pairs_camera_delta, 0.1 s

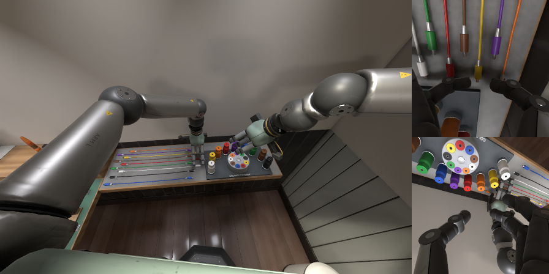R 143 14 537, -31 27 91, -81 42 -40, 29, tips 0 -24 145, 23 41 147, 0 23 147, -23 41 147. L -47 76 813, 0 69 73, -9 -72 69, 25, tips 0 22 129, 23 -101 130, 0 -20 131, -23 -101 130. Base. Camera 1515, 0 -69 -72

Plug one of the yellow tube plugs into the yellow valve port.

R: position x=+0 y=+0 z=+0 grip=-1 thumb thumb_x=+0 thumb_y=+0 thumb_z=+0 index index_x=+0 index_y=+0 index_z=+0 middle middle_x=+0 middle_y=+0 middle_z=-1 ring ring_x=+0 ring_y=+0 ring_z=+0 | L: position x=+1 y=+10 z=+11 rotation rx=+0.0 ry=+0.2 rz=-0.1 grip=-1 thumb thumb_x=+0 thumb_y=+0 thumb_z=+0 index index_x=+0 index_y=-2 index_z=-1 middle middle_x=+0 middle_y=+0 middle_z=+0 ring ring_x=+0 ring_y=-2 ring_z=-1 | base forward=+0 left=+0 turn_left=+0.0
